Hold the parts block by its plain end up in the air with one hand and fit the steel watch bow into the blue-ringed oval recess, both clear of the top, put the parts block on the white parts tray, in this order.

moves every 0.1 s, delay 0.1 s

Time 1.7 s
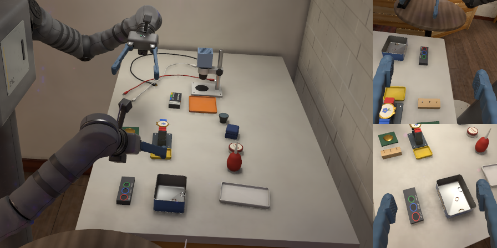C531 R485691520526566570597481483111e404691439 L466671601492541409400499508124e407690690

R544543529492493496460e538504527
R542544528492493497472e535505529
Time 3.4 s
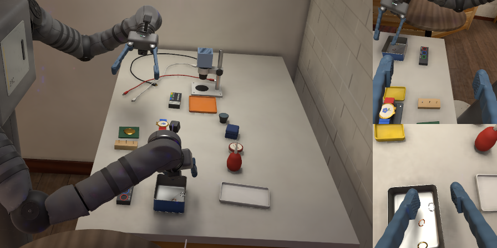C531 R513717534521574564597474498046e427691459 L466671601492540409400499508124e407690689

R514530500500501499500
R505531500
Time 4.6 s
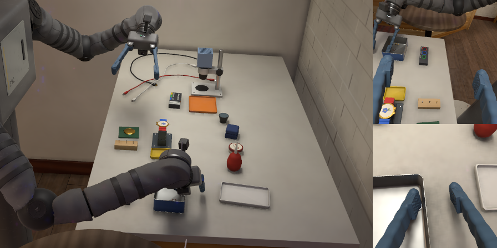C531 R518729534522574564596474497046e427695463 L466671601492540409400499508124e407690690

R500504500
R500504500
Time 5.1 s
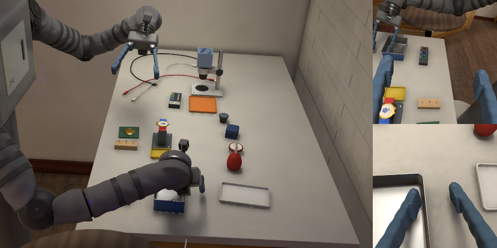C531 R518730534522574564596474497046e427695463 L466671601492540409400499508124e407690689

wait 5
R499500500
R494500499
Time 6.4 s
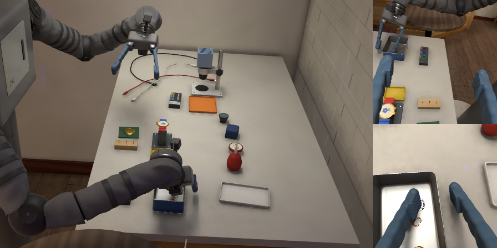C531 R512727533522574564596474497046e423696459 L466671601492540409400499508124e407690689

R496467499496520510500e507491497
R494479499493532516500
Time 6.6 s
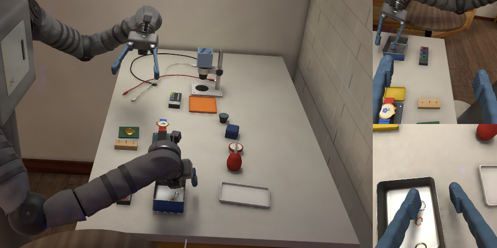C531 R511721533524576560597478489046e424694457 L466671601492540409400499508124e407690690

R493491498492541520500e513487499
R492500498490546523500e520473494
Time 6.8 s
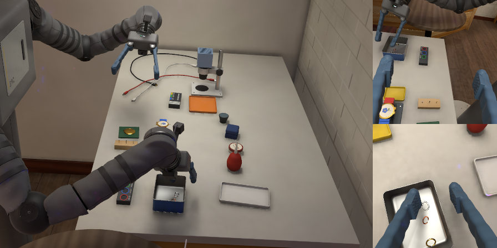C531 R510718533527581551595487470046e425693458 L466671601492540409400499508124e407690689

R491502497490548524478e529460492
R490504497490549524500e535451495
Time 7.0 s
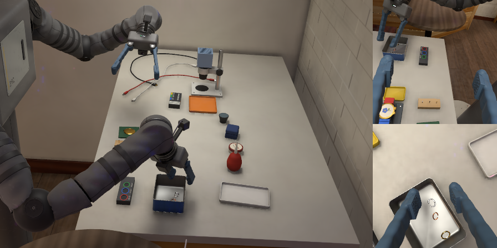C531 R508719533528589536581498441046e429687456 L466671601492540409400499508124e407690689

R489504497489549524500e539446502
R489504496489549524500e540444509
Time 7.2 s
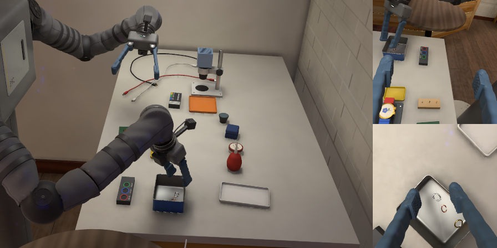C531 R507720532525593526567502426046e435679456 L466671601492540409400499508124e407690690

R489503496489549524500e540444517
R489503496490547523500e535450522
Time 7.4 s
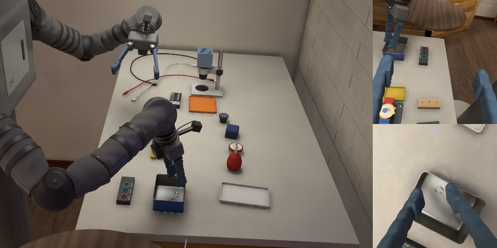C531 R505720532516598512538505408024e441670458 L466671601492540409400499508124e407690690

R490504497490543521500e529463526
R492510498493532516500
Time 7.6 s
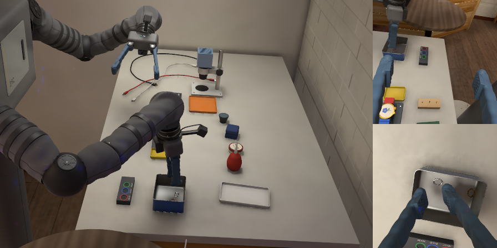C531 R503721531506600503514503401024e447663462 L466671601492540409400499508124e407690689

R495515499495520510500
R497514500
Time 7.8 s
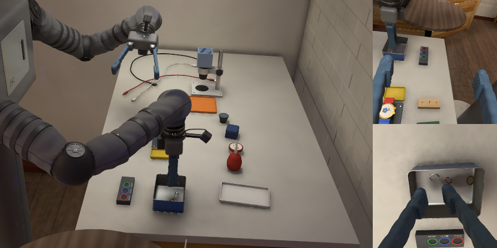C531 R502724531501600501503501400024e449662466 L466671601492540409400499508124e407690689

R499509500
hold
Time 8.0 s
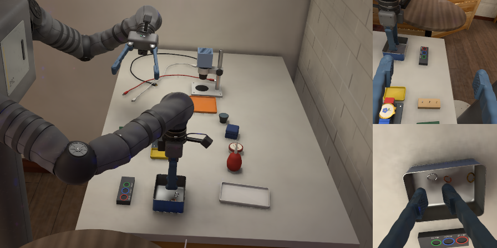C531 R502725531500600500502500400024e449662467 L466671601492540409400499508124e407690690

hold
hold
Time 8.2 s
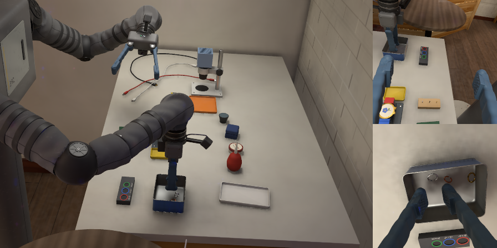C531 R502725531500600500502500400024e449663467 L466671601492540409400499508124e407690690

R500500500
R502502501500500500491
R507507503499499500500e505495507
R510512505499498500500e507495512
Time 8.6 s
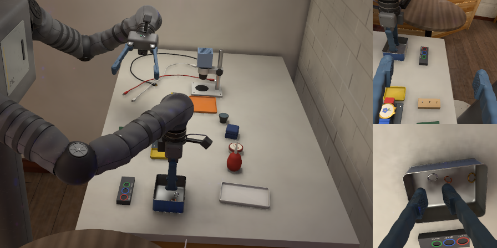C531 R502725531500600500502500400024e449663467 L466671601492540409400499508124e407690690

R512516506498498500500
R510517505499498500500
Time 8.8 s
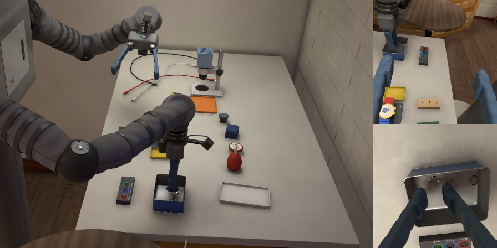C531 R505728532500600499503499400024e450661470 L466671601492540409400499508124e407690689

R506517503
R503514501
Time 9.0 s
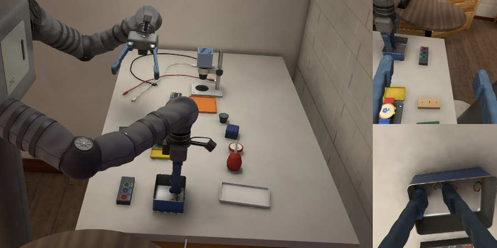C531 R506730533500600498504498400024e451662472 L466671601492540409400499508124e407690689

R501510501
R500506501
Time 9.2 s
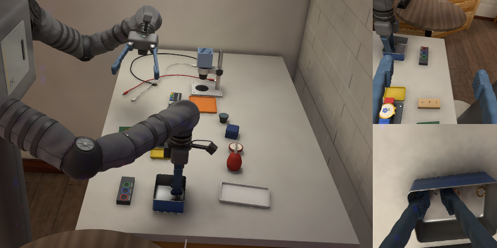C531 R506733533500600498504498400015e451663472 L466671601492540409400499508124e407690689

R500504501
R500503499
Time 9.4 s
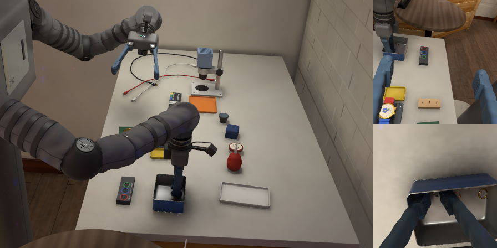C531 R506734533500600498504498400015e451664472 L466671601492540409400499508124e407690690

R500503498
R500503497
